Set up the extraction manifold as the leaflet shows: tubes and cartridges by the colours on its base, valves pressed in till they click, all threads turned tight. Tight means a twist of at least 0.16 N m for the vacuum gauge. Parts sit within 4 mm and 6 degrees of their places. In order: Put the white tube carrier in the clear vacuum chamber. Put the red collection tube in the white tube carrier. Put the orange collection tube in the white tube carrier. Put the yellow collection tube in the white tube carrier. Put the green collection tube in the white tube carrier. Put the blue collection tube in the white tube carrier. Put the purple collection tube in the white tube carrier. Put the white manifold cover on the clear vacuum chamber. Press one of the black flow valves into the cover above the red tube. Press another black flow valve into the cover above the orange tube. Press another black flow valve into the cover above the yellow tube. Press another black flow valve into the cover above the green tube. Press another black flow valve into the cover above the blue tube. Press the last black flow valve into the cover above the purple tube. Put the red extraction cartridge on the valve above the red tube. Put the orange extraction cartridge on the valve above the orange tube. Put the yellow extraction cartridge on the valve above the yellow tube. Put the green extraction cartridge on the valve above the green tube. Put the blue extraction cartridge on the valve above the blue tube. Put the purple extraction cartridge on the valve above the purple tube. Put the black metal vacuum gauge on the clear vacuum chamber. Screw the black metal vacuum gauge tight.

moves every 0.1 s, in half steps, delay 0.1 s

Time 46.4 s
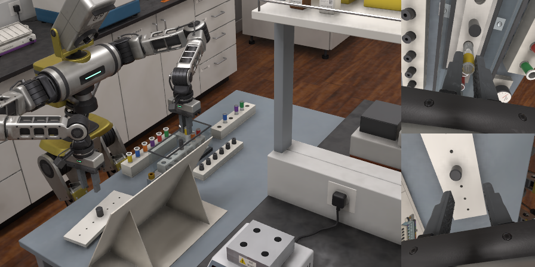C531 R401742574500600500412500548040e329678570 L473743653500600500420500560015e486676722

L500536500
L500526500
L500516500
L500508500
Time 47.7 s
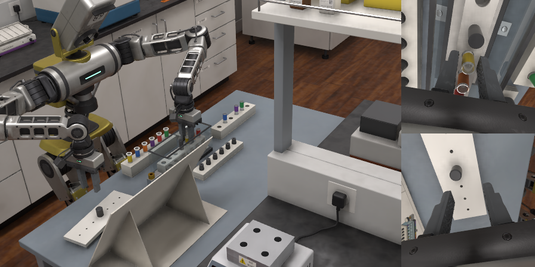C531 R401742574500600500412500548040e329678570 L473752653500600500420500560026e487680721

L514460518
L521452525
L528450538
L536454548e496480559
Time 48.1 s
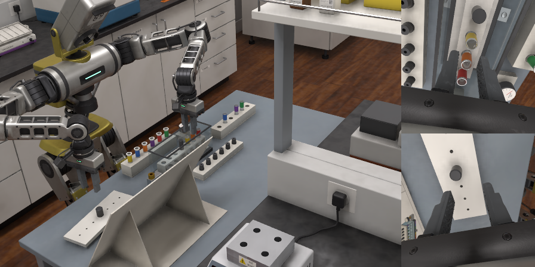C531 R401742574500600500412500548040e329678570 L476743657500600500420500560026e487677727

L544464558e494486567
L552474566e492494568
L560486578
L566494584
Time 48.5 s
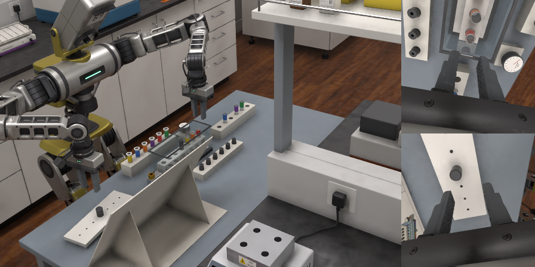C531 R401742574500600500412500548040e329678570 L486736670500600500420500560026e486675740

L569502588
L569508588
L567514590
L567516588
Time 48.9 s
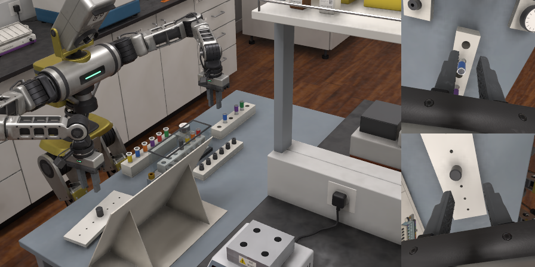C531 R401742574500600500412500548040e329678570 L503737692500600500420500560026e481680761

L569518588
L569520588
L569522588e479510536
L566522586
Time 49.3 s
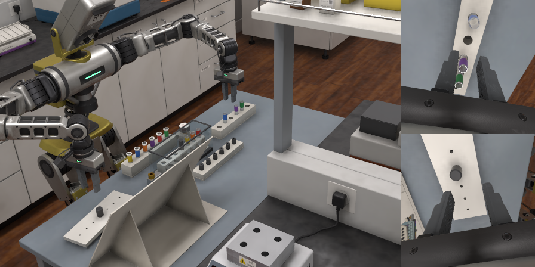C531 R401742574500600500412500548040e329678570 L515741708499600500420500560026e477684768

L554520568
L537520550
L521516525
L508514508
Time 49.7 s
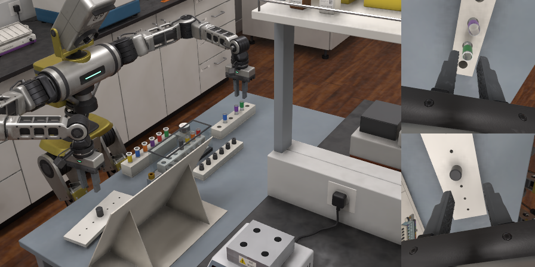C531 R401742574500600500412500548040e329678570 L526745722499600500420500560026e475686772

hold
hold
L498500500
hold
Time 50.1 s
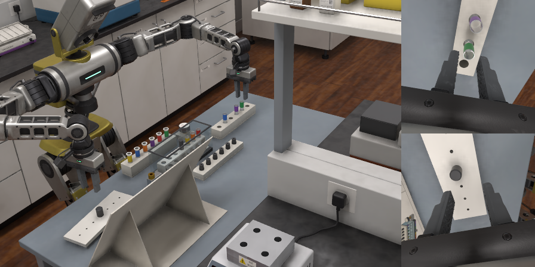C531 R401742574500600500412500548040e329678570 L526746722500600500420500560026e475686772

L500502500
L500512500
L498524500
L498532500
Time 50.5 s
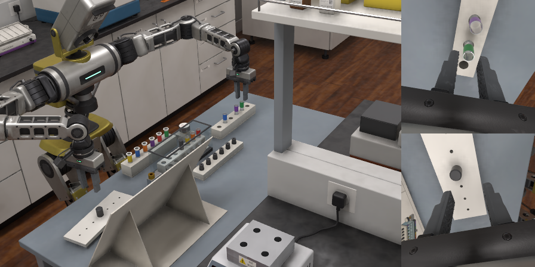C531 R401742574500600500412500548040e329678570 L526748722500600500420500560026e475686772

L500532500
L500526500
L500520500
hold
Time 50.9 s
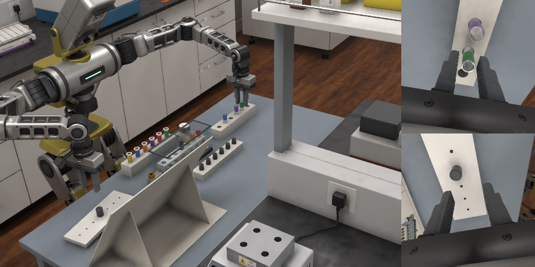C531 R401742574500600500412500548040e329678570 L526755722500600500420500560026e475688772

L500504500
L500500500
L500500500500500500485
hold
hold
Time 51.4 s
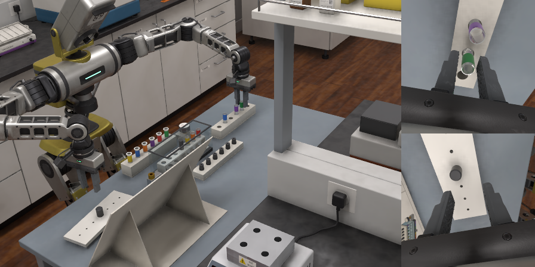C531 R401742574500600500412500548040e329678570 L526755722500600500420500560015e475688772

hold
L500492500500500500495
L500480500
L500464500
L498446500
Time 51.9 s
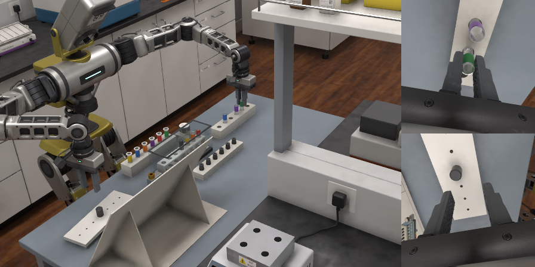C531 R401742574500600500412500548040e329678570 L526752722500600500420500560015e475687772

L497432497
L492426490
L485426478e501478494
L473432465e505474489
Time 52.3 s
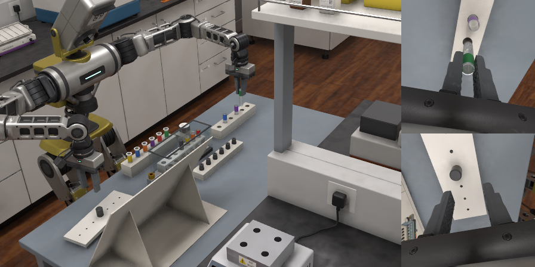C531 R401742574500600500412500548040e329678570 L525740721500600500420500560015e474686773

L459440447
L448450432
L440460422
L437468417
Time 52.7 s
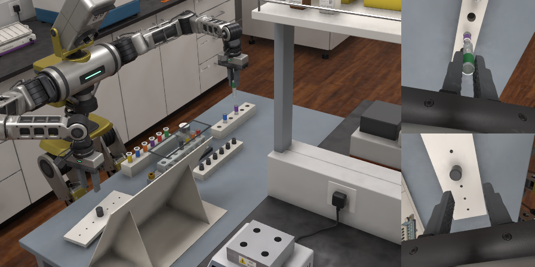C531 R401742574500600500412500548040e329678570 L517727711500600500420500560015e476681769

L437476417
L437482417e517474453
L437488419e516472450
L437490419e515474444
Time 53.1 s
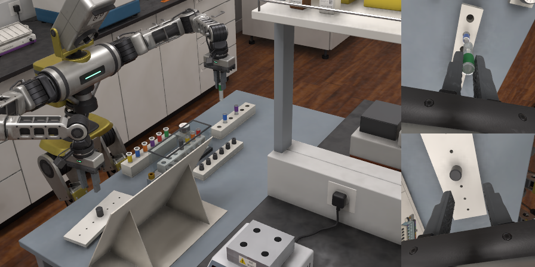C531 R401742574500600500412500548040e329678570 L504721693500600501420500560015e480676760

L437496417e515476438
L437500417
L437504417
L437508417
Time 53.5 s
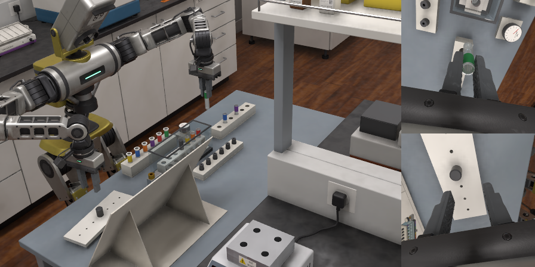C531 R401742574500600500412500548040e329678570 L490720675500600501420500560015e483670747

L437514417
L437516417e499486418
L437522419e494488414
L439526420
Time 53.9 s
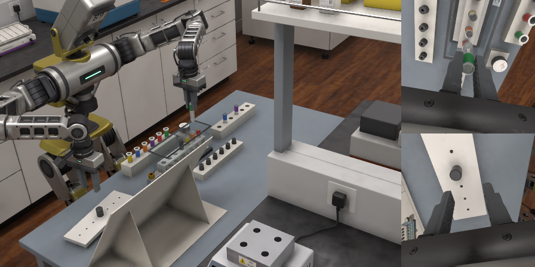C531 R401742574500600500412500548040e329678570 L475723655500600501420499560015e484667724

L445532427
L455538440
L467542459
L479546475
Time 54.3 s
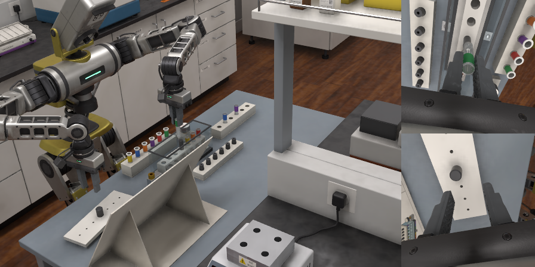C531 R401742574500600500412500548040e329678570 L465729642500600501420499560015e482668712

L489542485
L495536495
L500522498
hold
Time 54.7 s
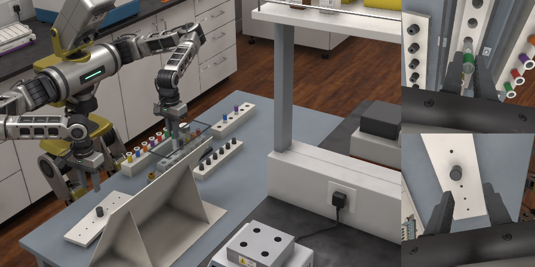C531 R401742574500600500412500548040e329678570 L462739638500600500420500560015e482673706

hold
hold
L498502501
L498504501
L500512500
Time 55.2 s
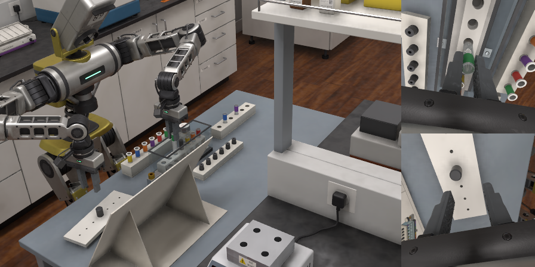C531 R401742574500600500412500548040e329678570 L462739638500600500420500560015e482673707

L500520500
L500532500
L500540500
L500540500
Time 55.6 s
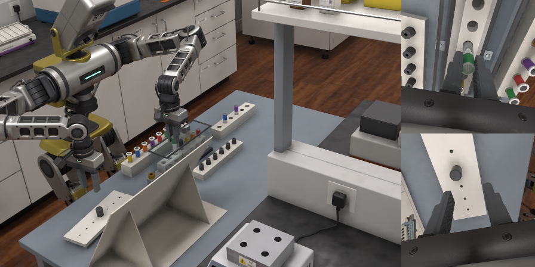C531 R401742574500600500412500548040e329678570 L462744638500600500420500560015e482675706

L500534500
L500526500
L500516500
hold
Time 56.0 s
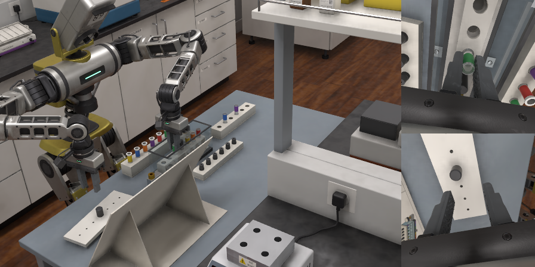C531 R401742574500600500412500548040e329678570 L462751638500600500420500560015e483679705

L500502500
hold
hold
L500500500500500500511
hold
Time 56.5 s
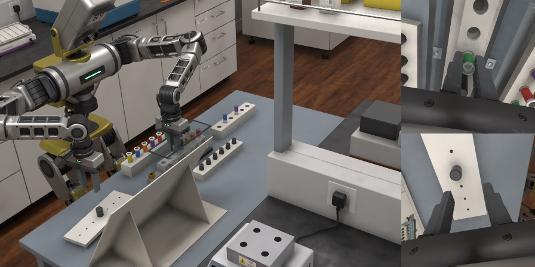C531 R401742574500600500412500548040e329678570 L462752638500600500420500560015e483679705

hold
hold
L501492502e499488504
L505480505
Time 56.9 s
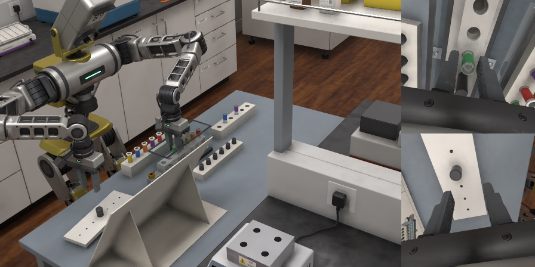C531 R401742574500600500412500548040e329678570 L462751638500600500420500560026e483679705

L511464513
L517450523
L525446533
L531448542
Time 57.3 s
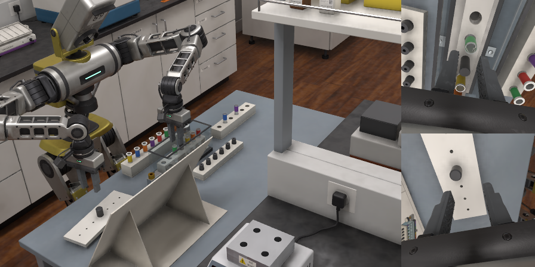C531 R401742574500600500412500548040e329678570 L465743642500600500420500560026e483675709

L539458552
L547472563
L557484571
L563496581e503504589
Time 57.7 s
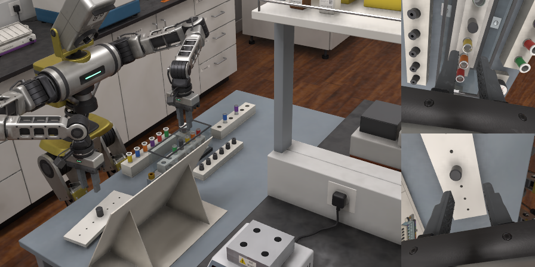C531 R401742574500600500412500548040e329678570 L474735654500600500420500560026e485672723

L567506588e499510592
L569512588e495518591
L569518588e490520584
L569522588
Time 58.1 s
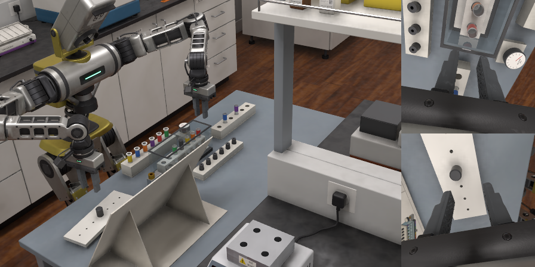C531 R401742574500600500412500548040e329678570 L488737673500600500420500560026e485674742

L569524588
L567526590
L559524580
L547522561
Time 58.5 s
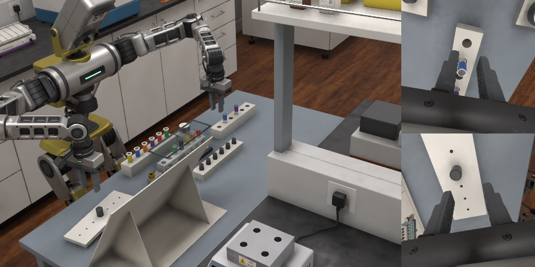C531 R401742574500600500412500548040e329678570 L502742692500600500420500560026e481680759

L530520538
L513518515
L503512503
hold
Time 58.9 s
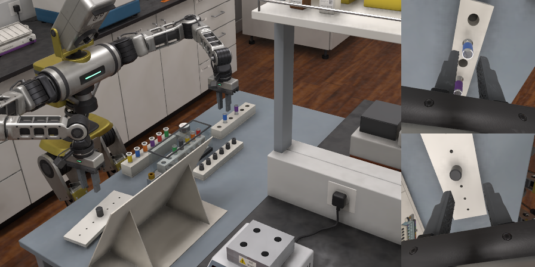C531 R401742574500600500412500548040e329678570 L508746698500600500420500560026e479683764

hold
hold
L498512500
L498526500
L500532500
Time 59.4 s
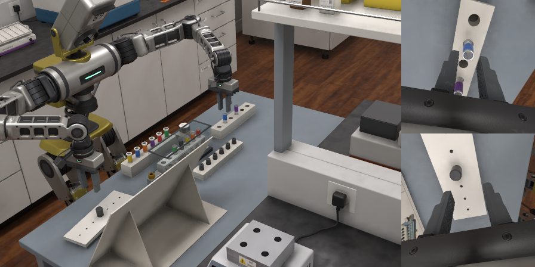C531 R401742574500600500412500548040e329678570 L508747698500600500420500560026e479684764

L500530500
L500526500
L500522500
hold
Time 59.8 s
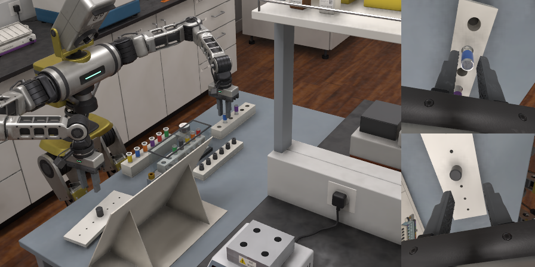C531 R401742574500600500412500548040e329678570 L508754698500600500420500560026e480685763

L500504500
hold
L500500500500500500485
hold
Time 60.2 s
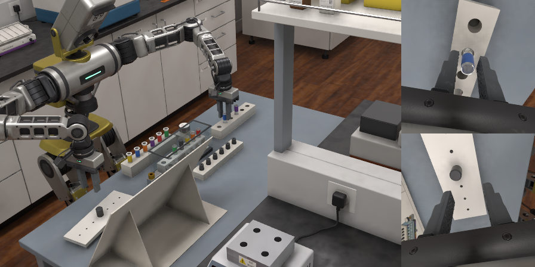C531 R401742574500600500412500548040e329678570 L508755698500600500420500560026e480686763

hold
hold
L500492500
L500476500500500500495
L500452500e497484503
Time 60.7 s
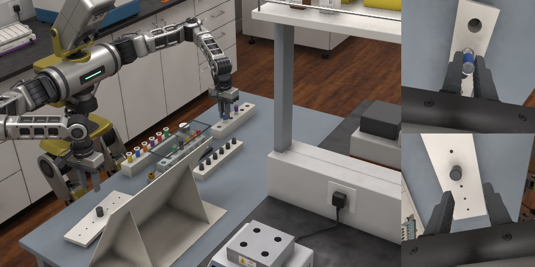C531 R401742574500600500412500548040e329678570 L508755698500600500420500560015e480686763

L500430500e495476505
L492424490e499476498
L479430475e503476486
L463440450e509470471
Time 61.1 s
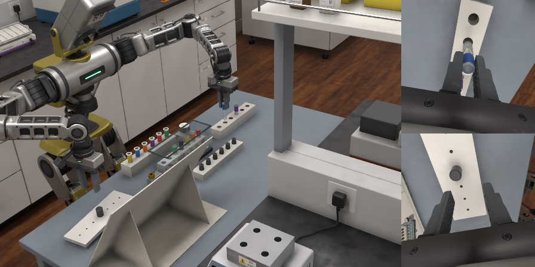C531 R401742574500600500412500548040e329678570 L507742698500600500420500560015e479682764

L445452429
L437456417
L434458414
L434460414
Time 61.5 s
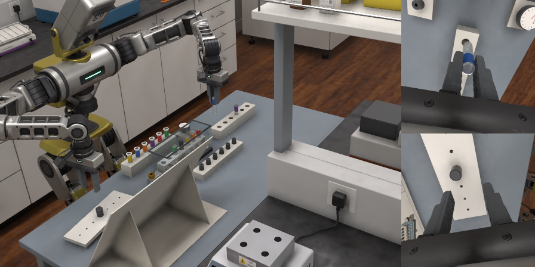C531 R401742574500600500412500548040e329678570 L497730684500600501420500560015e482675754

L434464414e508464424
L436472415e503464420
L436482415e500472416
L434496414e496482413
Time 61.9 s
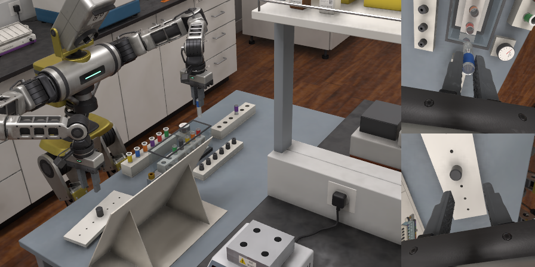C531 R401742574500600500412500548040e329678570 L481722663500600501420500560015e484667733

L434508414e492488412
L436518417e486492410
L436524417e483500409
L442532424
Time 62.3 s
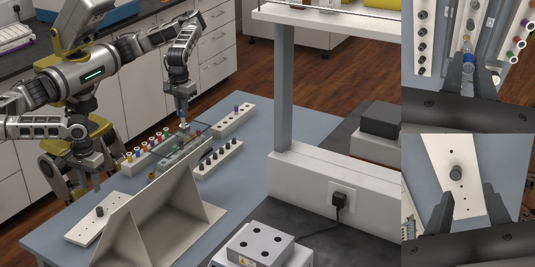C531 R401742574500600500412500548040e329678570 L469723647500600501420499560015e482665718

L453538437
L467544455
L480548473
L489542487
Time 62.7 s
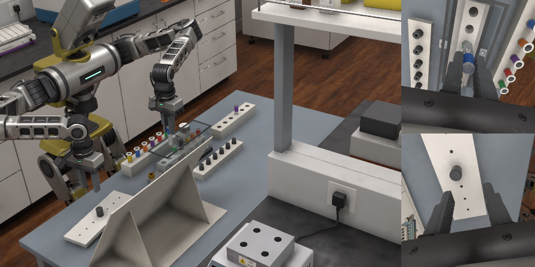C531 R401742574500600500412500548040e329678570 L458731634500600501420499560015e479668702

L495534495
L500522500
hold
L500502500
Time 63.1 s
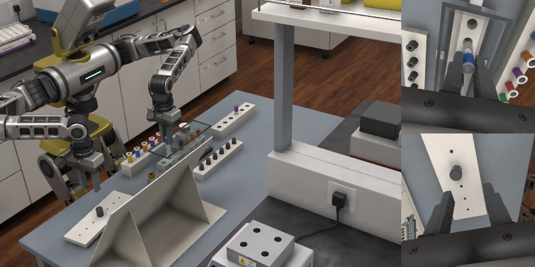C531 R401742574500600500412500548040e329678570 L457739632500600500420500560015e479671699

L500500500
hold
L500500500
L500502498
L500508498
L500516500
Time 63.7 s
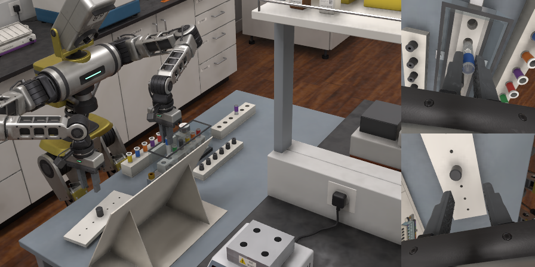C531 R401742574500600500412500548040e329678570 L457739632500600500420500560015e479672699

L500526500
L500536500
L500540500
L500540500
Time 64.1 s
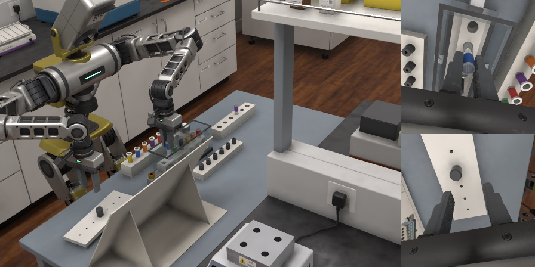C531 R401742574500600500412500548040e329678570 L457746632500600500420499560015e479675698

L498532500
L500522500
L500512500
hold
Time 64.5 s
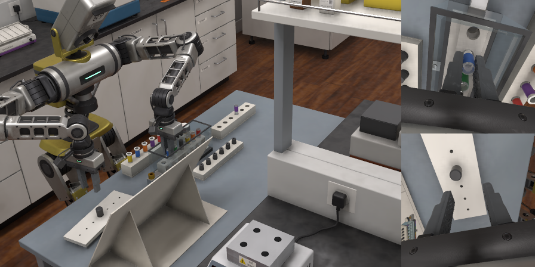C531 R401742574500600500412500548040e329678570 L457751632500600500420500560015e479678698

hold
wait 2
L500500500500500500511
hold
hold
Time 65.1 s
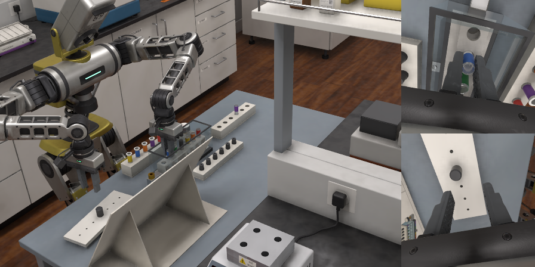C531 R401742574500600500412500548040e329678570 L457752632500600500420500560026e479678698

hold
L501494502
L505482505
L509466513
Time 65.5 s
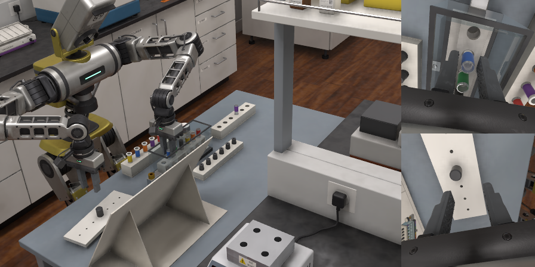C531 R401742574500600500412500548040e329678570 L457750632500600500420500560026e480677698

L516454520
L524450530e509470539
L530450540e511468550
L537458550
